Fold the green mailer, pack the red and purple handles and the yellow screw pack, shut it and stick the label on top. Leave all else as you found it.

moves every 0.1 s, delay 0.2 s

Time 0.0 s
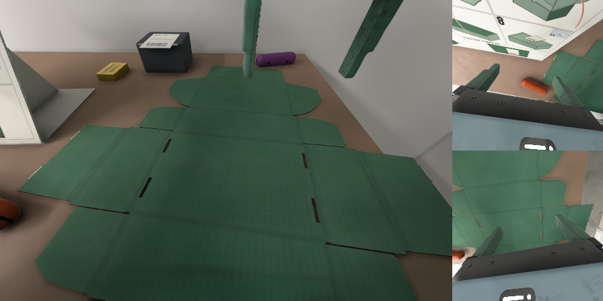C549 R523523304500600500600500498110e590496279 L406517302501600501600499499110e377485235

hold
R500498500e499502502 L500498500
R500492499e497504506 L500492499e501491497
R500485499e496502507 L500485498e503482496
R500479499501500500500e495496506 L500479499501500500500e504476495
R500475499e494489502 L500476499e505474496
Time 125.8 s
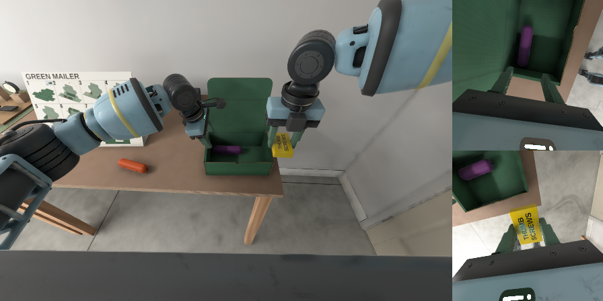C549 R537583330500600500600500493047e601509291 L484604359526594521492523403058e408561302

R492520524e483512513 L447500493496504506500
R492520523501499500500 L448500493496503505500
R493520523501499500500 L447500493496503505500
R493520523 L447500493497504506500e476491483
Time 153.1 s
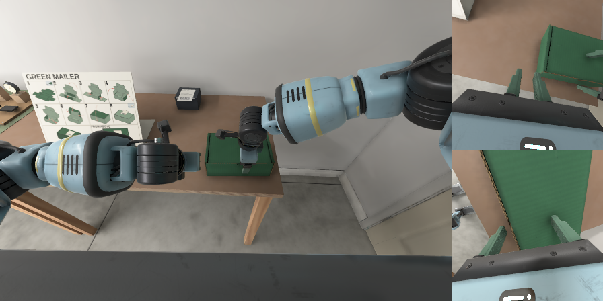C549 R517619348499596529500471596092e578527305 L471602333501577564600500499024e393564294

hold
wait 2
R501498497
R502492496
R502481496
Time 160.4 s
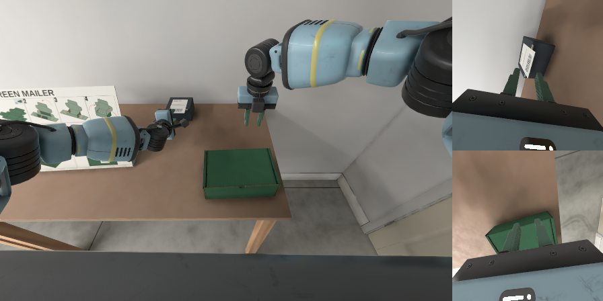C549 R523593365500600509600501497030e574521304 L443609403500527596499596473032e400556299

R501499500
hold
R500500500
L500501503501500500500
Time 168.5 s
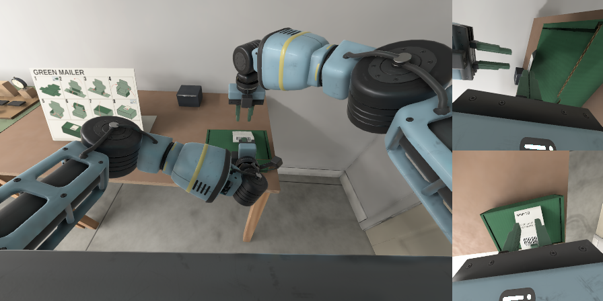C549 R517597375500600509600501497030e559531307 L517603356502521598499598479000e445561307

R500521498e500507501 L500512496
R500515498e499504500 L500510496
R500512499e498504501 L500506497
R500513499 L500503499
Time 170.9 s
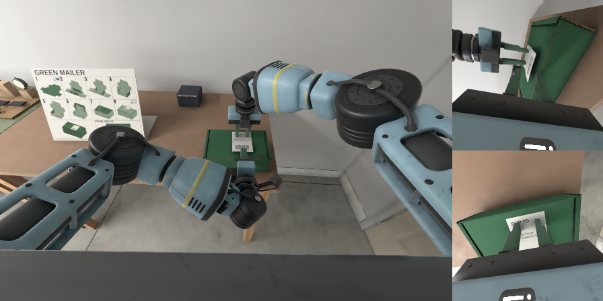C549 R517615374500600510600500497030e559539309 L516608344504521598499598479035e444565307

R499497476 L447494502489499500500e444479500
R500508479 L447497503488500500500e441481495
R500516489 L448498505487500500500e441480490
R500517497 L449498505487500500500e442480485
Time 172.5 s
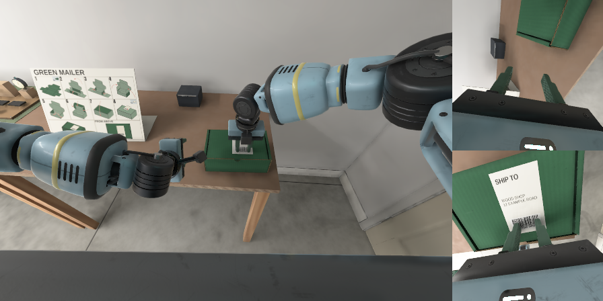C549 R516615355500599510600501497030e571528307 L466602343503557582498582443060e391546295

hold
hold
hold
hold
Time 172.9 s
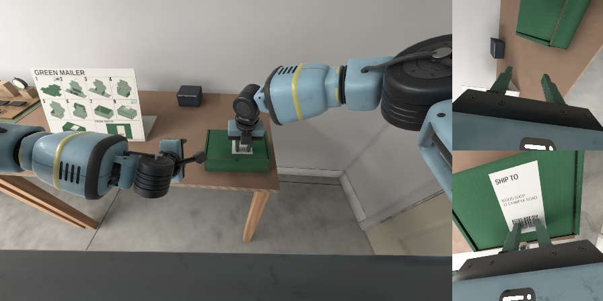C549 R516615355500599510600501497030e571528307 L466602343503557582498582443060e391546296

L500500503
L499500504
hold
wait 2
R499508499
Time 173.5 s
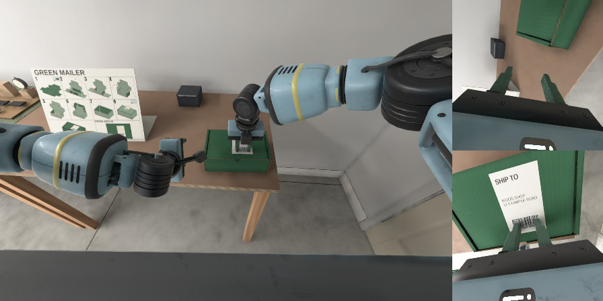C549 R516615355500599510600500497030e571528307 L466602344503557582498582443060e391546296

R499500499
R500485499e501489498
R503470498500500500530e506479494
R516467493503501500500
R530477486504500500500
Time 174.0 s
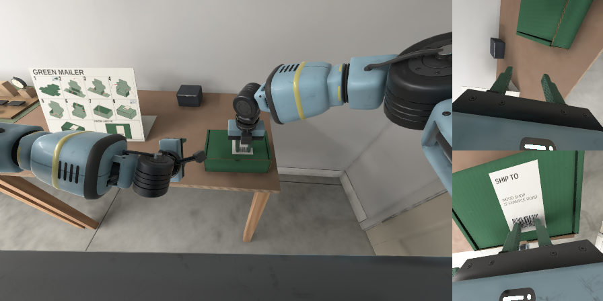C549 R516613354500600509600500497030e572526305 L466602343503557582498582443060e391546295

R540485483505500500500e544482484
R542490482505500500500e548490482
R542491481505500500500e548495480
R541491481505500500500e548500478
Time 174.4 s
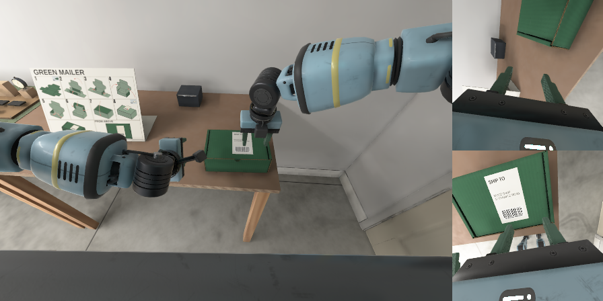C549 R527602350500599515600500497060e585516301 L466602344503557582498582443060e391546295

R539492482505500500500e544503477
R535493484504500499500e537501477
R526493489503500499500e525497481
R517498493502500500500e517503488
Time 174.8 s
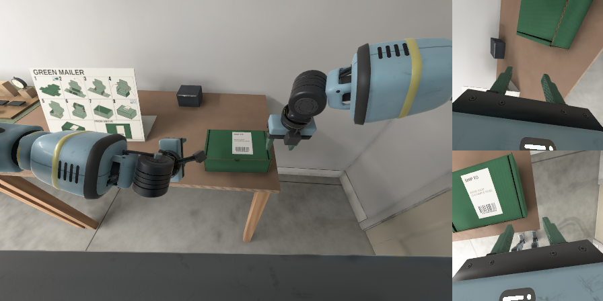C549 R545598341500597523600501497060e606515291 L466602343503557582498582443060e391546295

R508500497e510505494
Re502502499
hold
hold
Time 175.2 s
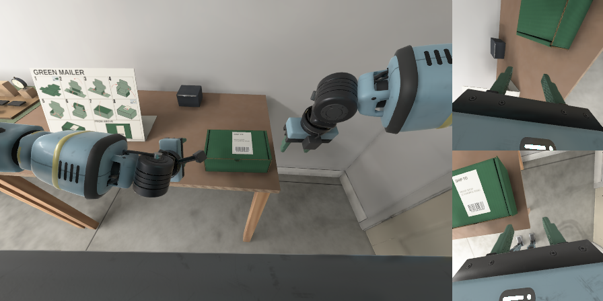C549 R553596338500596527600501497060e614516285 L466602344503557582498582443060e391546295

R500499500
hold
hold
hold
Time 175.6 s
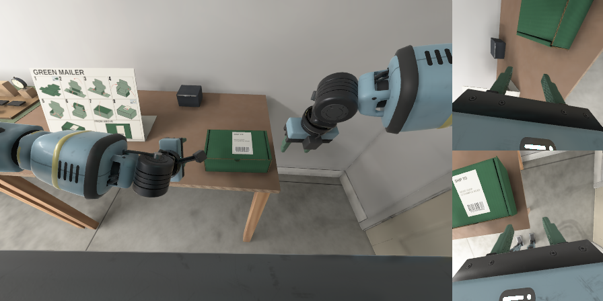C549 R553596338500596527600501497060e614516285 L466602344503557582498582443060e391546295

hold
hold
hold
hold
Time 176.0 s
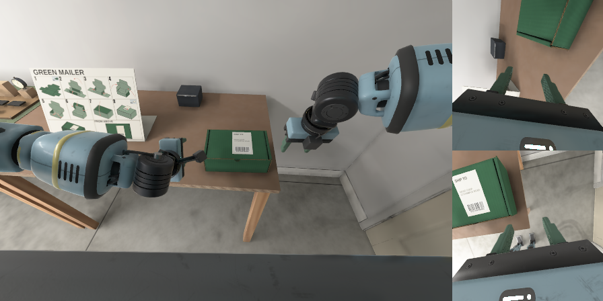C549 R553595338500596527600501497060e614516285 L466602344503557582498582443060e391546295

hold
hold
hold
hold
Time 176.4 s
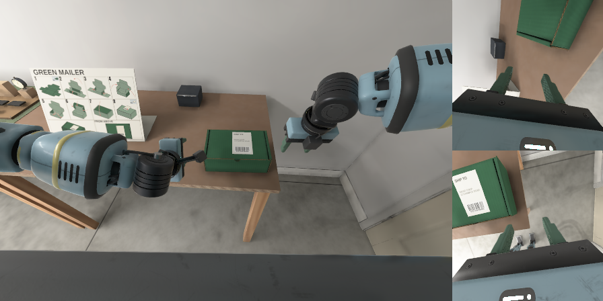C549 R553596338500596527600501497060e614516285 L466602344503557582498582443060e391546295

done
